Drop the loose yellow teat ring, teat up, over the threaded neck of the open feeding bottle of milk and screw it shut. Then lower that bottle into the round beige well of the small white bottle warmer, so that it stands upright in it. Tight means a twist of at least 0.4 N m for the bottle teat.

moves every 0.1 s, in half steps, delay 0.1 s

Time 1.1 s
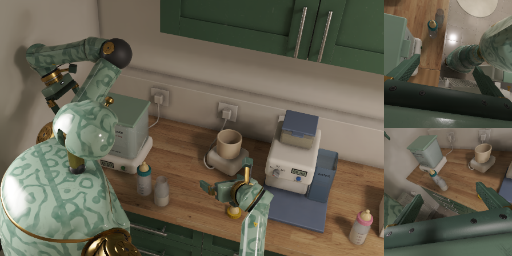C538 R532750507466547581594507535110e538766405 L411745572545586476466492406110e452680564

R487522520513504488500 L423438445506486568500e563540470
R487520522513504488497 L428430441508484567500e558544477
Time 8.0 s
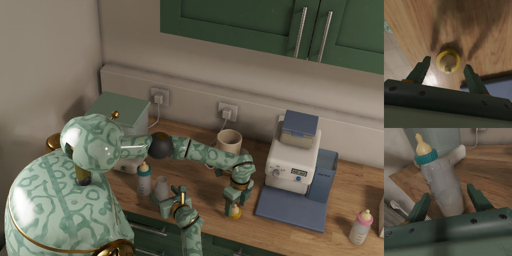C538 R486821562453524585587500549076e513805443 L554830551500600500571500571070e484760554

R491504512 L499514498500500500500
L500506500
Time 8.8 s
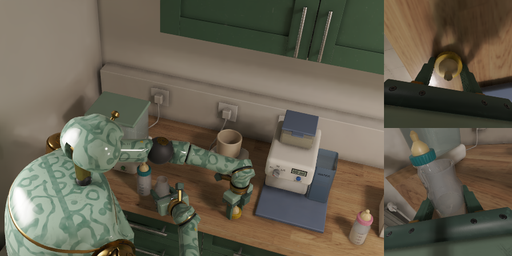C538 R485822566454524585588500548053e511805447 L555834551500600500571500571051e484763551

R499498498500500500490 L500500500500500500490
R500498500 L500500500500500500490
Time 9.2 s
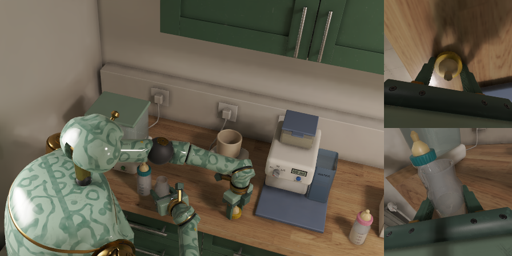C538 R485822566454524585588500548053e511805447 L555834551500600500571500571051e485763551

hold
hold
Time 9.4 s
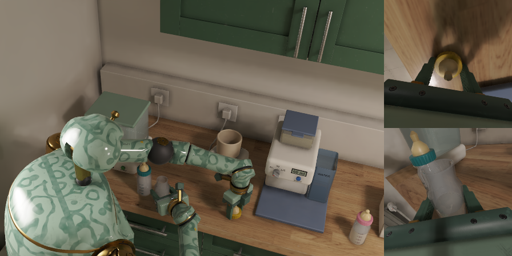C538 R485822566454524585588500548053e511805447 L555834551500600500571500571051e485763551

hold
L500490500
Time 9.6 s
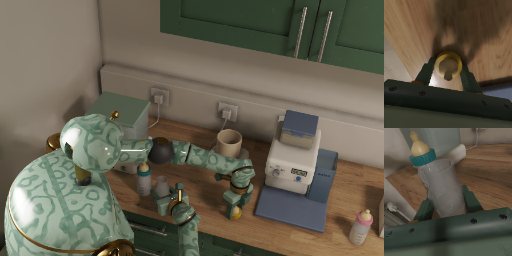C538 R485822566454524585588500548053e511805447 L555834551500600500571500571051e485763551

L498478501
L494462505
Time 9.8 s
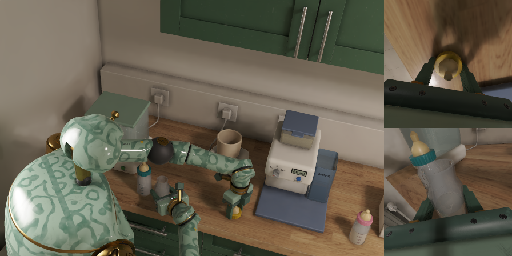C538 R485822566454524585588500548053e511805447 L555833551500600500571500571051e485762551

L487450510
L480436520499498498500
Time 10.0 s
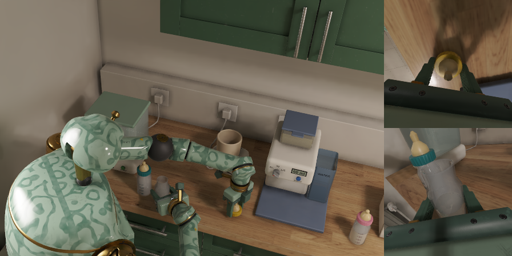C538 R485822566454524585588500548053e511805447 L554830551500600501571500571051e484760555

L469430529
L455430537498496501500
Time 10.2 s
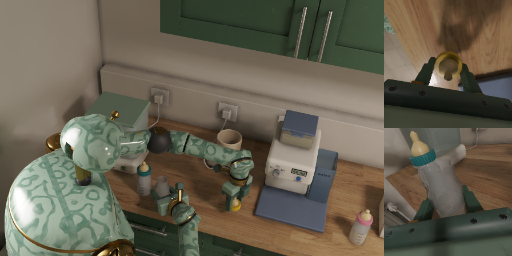C538 R485822566454524585588500548053e511805447 L553823553501600501570499571051e482756561

L442432539498494501500
L431436537498494501500
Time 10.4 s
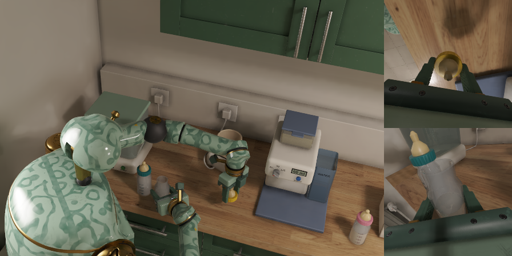C538 R485822566454524585588500548053e511805447 L548816557501600500569499572051e477751569

L421442532500494503500
L414448525500494503500
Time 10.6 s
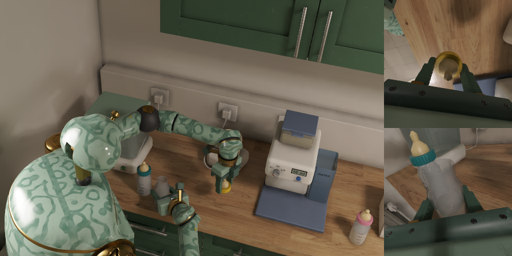C538 R485822566454524585588500548053e511805447 L543810560501600500568499573051e471747577

L406452518
L398458512500496503500
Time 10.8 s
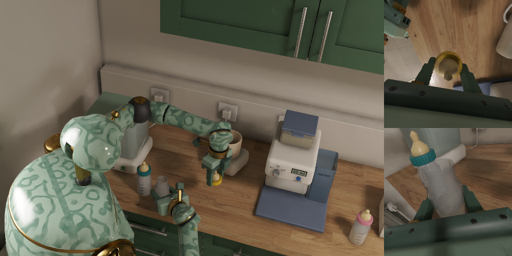C538 R485822566454524585588500548053e511805447 L532803563501600500566499575051e463744585

L392464504500494503500
L389474499498494501500
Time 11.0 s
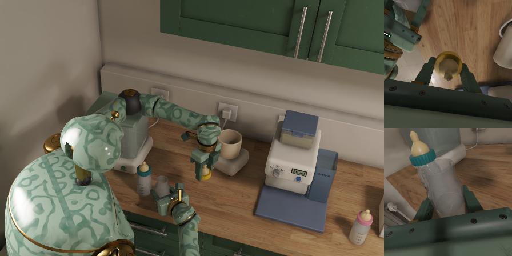C538 R485822566454524585588500548053e511805447 L522799565501600500565499576051e454741591

L388486494498496501500
L393502491500496503500
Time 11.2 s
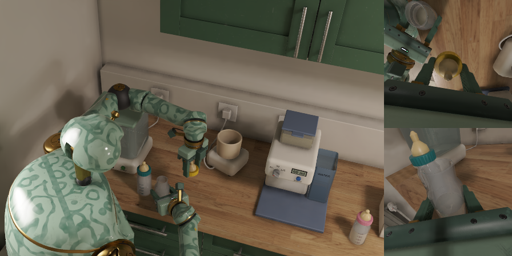C538 R485822566454524585588500548053e511805447 L510796564501600500564499577051e445740596

L404514490
L426522491500498503500
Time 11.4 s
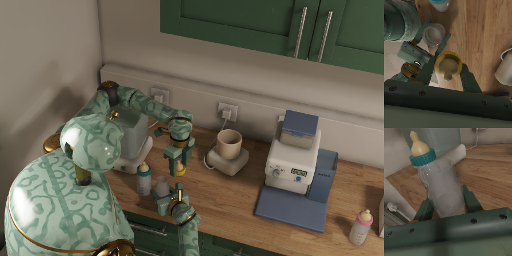C538 R485822566454524585588500548053e511805447 L498796563501600500563499578051e436741599

L448526491
L471522495500498500500
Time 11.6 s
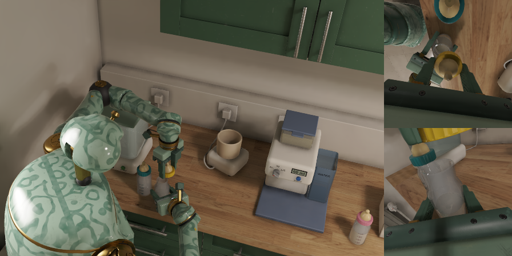C538 R485822566454524585588500548053e511805447 L492797562501600500562500578051e429742601

L488516497
hold
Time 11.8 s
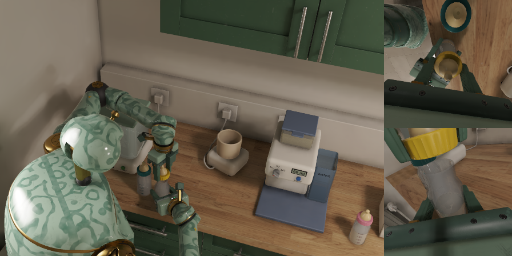C538 R485822566454524585588500548053e511805447 L487801562500600500561500579051e427744602

hold
L500500500
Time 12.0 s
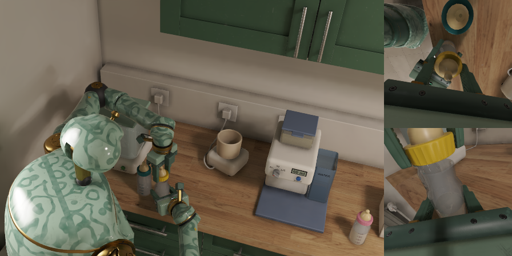C538 R485822566454524585588500548053e511805447 L486802562501600500561500579051e426744602

hold
hold
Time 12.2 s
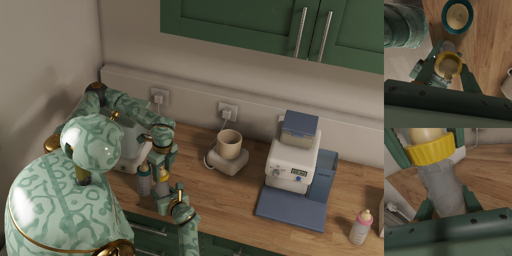C538 R485822566454524585588500548053e511805447 L486802562501600500561500579051e426744602

L502500496
L504504495
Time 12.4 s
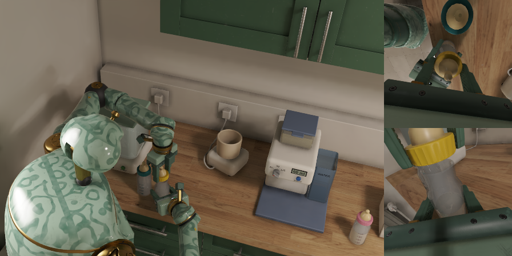C538 R485822566454524585588500548053e511805447 L486802562501600500561500579051e426744602

L504506495501500502500
L504508495
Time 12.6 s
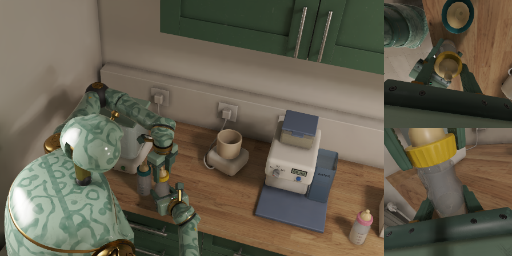C538 R485822566454524585588500548053e511805447 L487802561500600500561500579051e427744602

L502512496
L500514497
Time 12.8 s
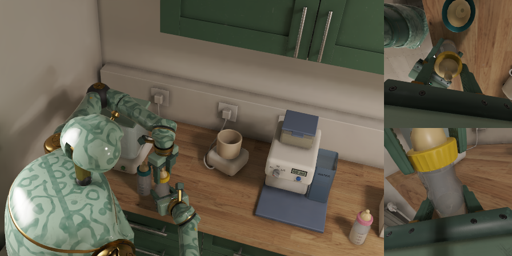C538 R485822566454524585588500548053e511805447 L487803561500600500561500579051e428745601

L499514498
L499514498
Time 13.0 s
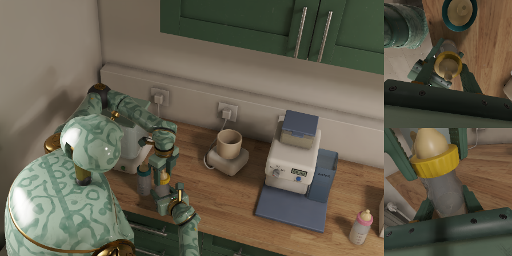C538 R485822566454524585588500548053e511805447 L487805561500600500561500579051e429746601

L499512498
L500508500
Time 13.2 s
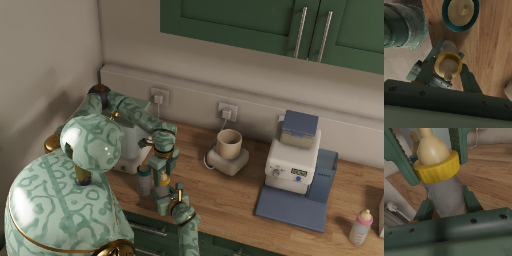C538 R485822566454524585588500548053e511805447 L487806561500600500561500579051e429746601

hold
L500504500
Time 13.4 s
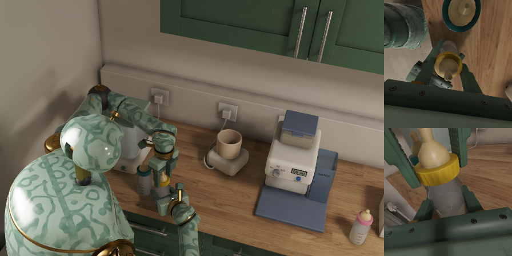C538 R485822566454524585588500548053e511805447 L487807560499600500561500579051e429747601

hold
hold
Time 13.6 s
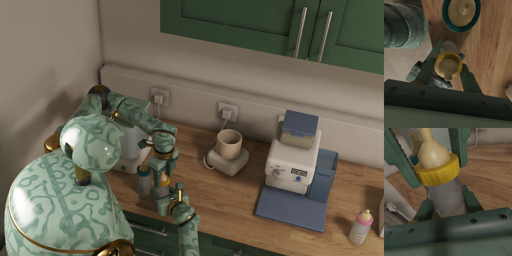C538 R485822566454524585588500548053e511805447 L487807560499600500561500579051e429747601

L500504500500524500500
L500506500500550500500
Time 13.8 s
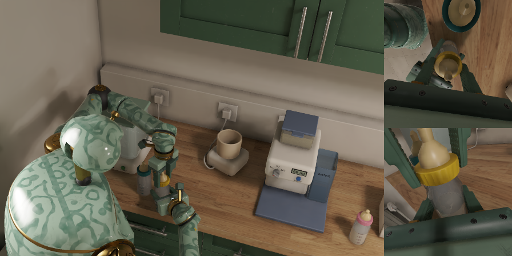C538 R485822566454524585588500548053e511805447 L487807560499600500561500579051e429747601

L500506500499576498500
L501506502499594498500e500482500
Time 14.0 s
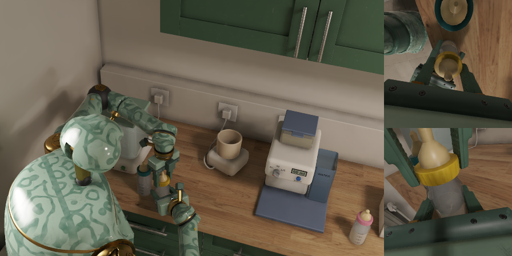C538 R485822566454524585588500548053e511805447 L487807560499600500570501572051e429746601

L501506502497602500500
L501506502498604501500
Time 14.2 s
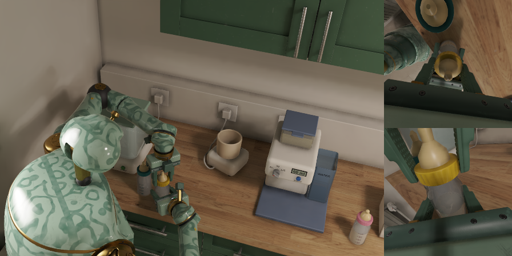C538 R485822566454525585588500548053e511805447 L487807560500600500592500540051e429744601

L501506502499604498500
L501506502497604500500
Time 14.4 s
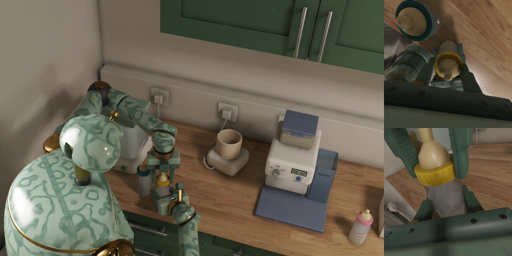C538 R485822566454524585588501548053e511805447 L487807560499600500600501503051e429742601

L501506502497606500500
L503506500497606500500
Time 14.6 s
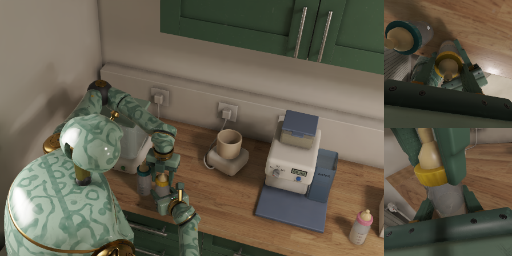C538 R485822566454524585588501548053e511805447 L487807560499600500597501475051e429741601

L503506500497604500500
L503506500497604500500e503482498
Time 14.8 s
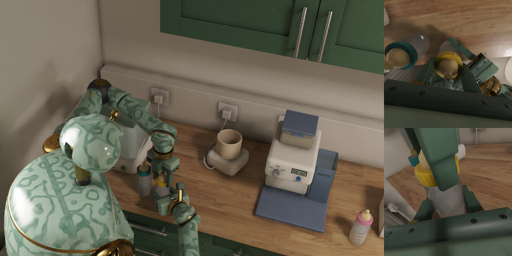C538 R485822566454524585588501547053e511805447 L487807560500600501574501433051e429740601

L503506500498606501500
L503506500497606502500
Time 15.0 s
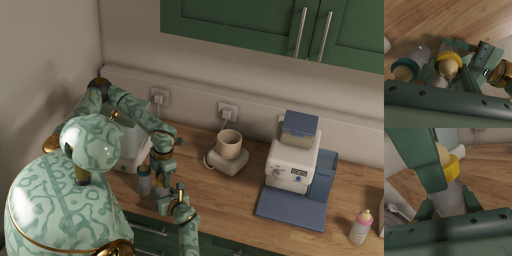C538 R485822566454524585588502547053e510805447 L487807560500600500545500411051e430738601

L503506500497604502500
L503506500497604502500
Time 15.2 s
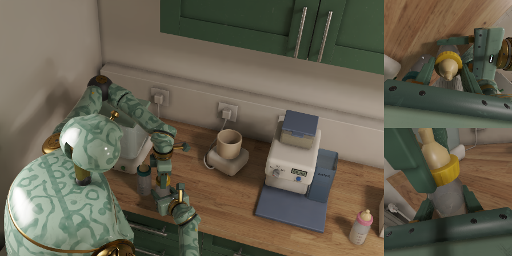C538 R485822566454524585588502547054e510805447 L487807560500600501508501400051e430736600

L503506500498606501500
L502506499498606501500
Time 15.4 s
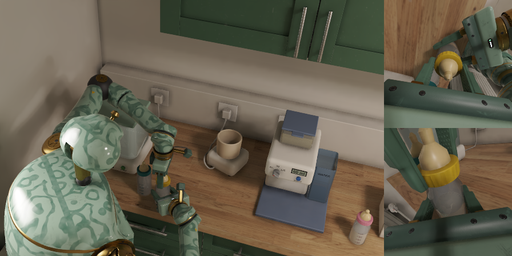C538 R485822566454524585588502547054e510805446 L487807561500600500470500404051e430734600

L502506499497606502500
L500506500497604502500
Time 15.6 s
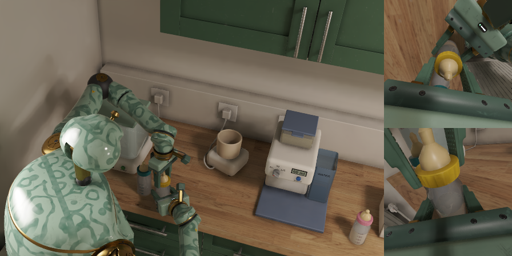C538 R485822566454524585588501547054e510805446 L487807561500600501437501423051e430733600

L500506500497604502500e508482494
L500506500498604501500
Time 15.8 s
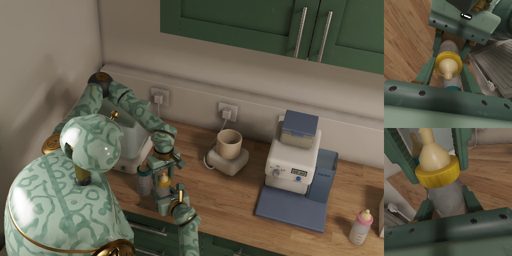C538 R485822566454524585588501547053e510805446 L487807561500600500412500452051e431732600

L500506500500606503500
L500506500500604503500
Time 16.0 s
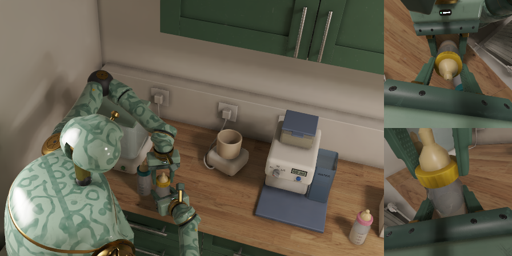C538 R485822565454524585588501547053e511805446 L487808561501600500401501487051e431730599

L500506500500592503500
L497506500501578502500
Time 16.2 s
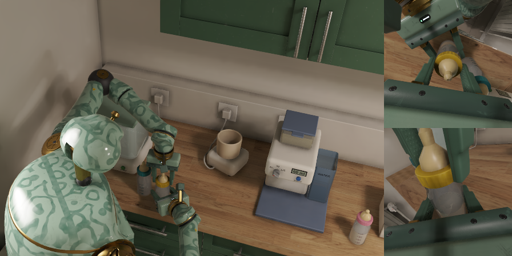C538 R485822565454524585588500547053e511805446 L487808560500600499403500525051e431729599

L497506500501562502500
R496500501 L497506500501548502500
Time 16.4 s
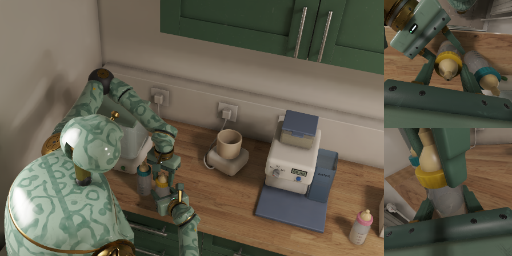C538 R485822566455524586589500546053e511805446 L487808560500600499414500550051e432728599

L497506500501536502500
L497506500501528502500
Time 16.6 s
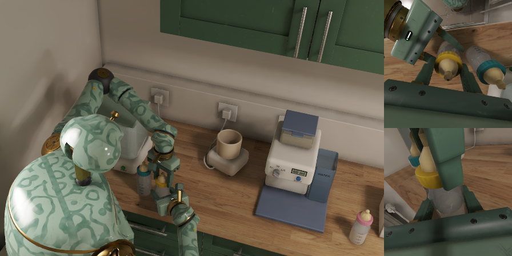C538 R485822566456524586589500546054e511805446 L487808560500600500423501563051e432727599

L497506500501522502500
hold
